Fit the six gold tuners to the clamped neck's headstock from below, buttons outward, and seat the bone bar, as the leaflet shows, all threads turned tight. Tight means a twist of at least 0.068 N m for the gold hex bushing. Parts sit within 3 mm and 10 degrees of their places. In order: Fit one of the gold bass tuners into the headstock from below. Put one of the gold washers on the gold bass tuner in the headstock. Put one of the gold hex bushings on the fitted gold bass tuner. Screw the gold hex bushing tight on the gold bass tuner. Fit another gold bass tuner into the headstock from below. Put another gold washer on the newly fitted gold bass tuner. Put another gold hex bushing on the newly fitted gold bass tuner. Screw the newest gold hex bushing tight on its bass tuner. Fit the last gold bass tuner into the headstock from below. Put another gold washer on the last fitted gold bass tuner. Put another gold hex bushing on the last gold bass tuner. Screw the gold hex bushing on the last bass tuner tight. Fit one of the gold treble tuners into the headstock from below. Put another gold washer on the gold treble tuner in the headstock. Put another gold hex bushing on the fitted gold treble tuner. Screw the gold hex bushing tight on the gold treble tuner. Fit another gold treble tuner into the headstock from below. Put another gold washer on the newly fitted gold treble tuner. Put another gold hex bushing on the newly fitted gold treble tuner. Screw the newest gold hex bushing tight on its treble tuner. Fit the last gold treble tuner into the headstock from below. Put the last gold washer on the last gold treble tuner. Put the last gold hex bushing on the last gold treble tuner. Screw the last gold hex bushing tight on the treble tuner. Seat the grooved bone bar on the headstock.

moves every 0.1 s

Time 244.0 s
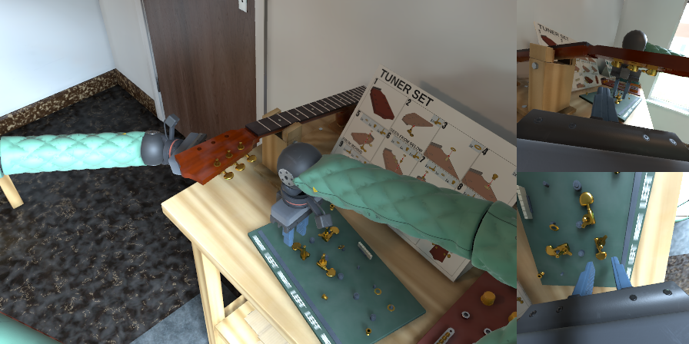C546 R518716410500600500429500430031e601632320 L481697452590481460459500409000e316681429

R501517500500503500500
R501518500500503500500
R501514499
R501509498
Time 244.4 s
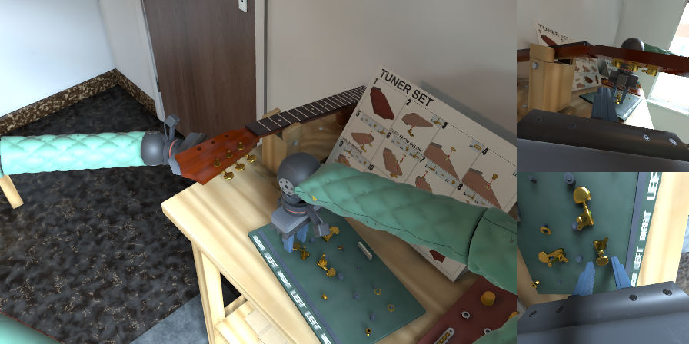C546 R518722410500600500427500432031e601635321 L481697453590481460459500409000e316681429

hold
hold
R500501499
hold
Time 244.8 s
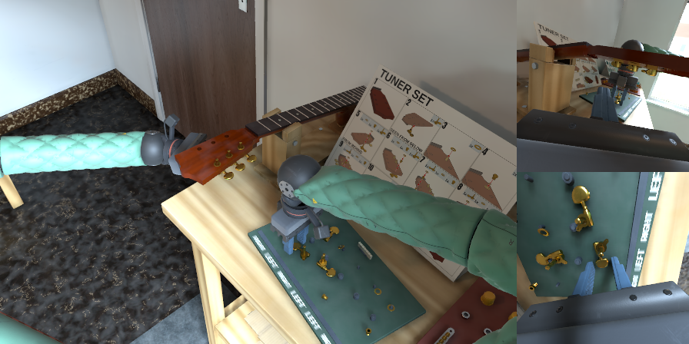C546 R518723410500600500427500432031e601636321 L481697452590481460459500409000e316681429

hold
hold
R500500499500500500469
hold
hold
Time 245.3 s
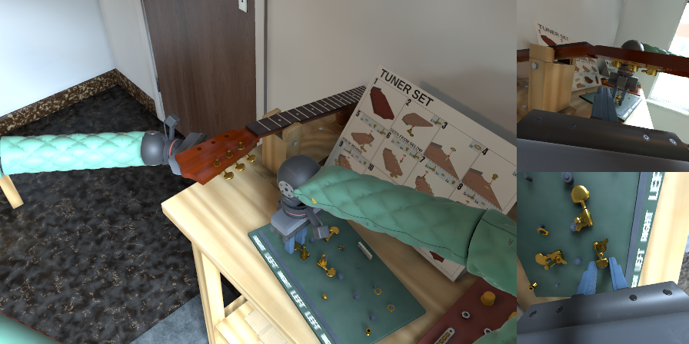C546 R518723410500600500427500432022e601636321 L481697452590481460459500409000e316681429

R501500499
hold
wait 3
R500500499500500500510
hold
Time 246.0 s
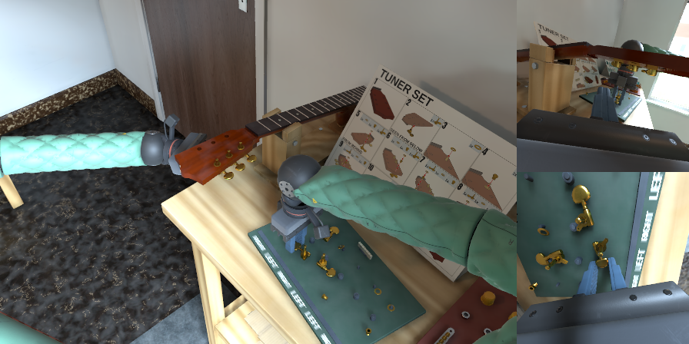C546 R518723410500600500427500432021e601636321 L481697452590481460459500409000e316681429

hold
hold
R500499498
R500496498
R500488499500498500500e498492500
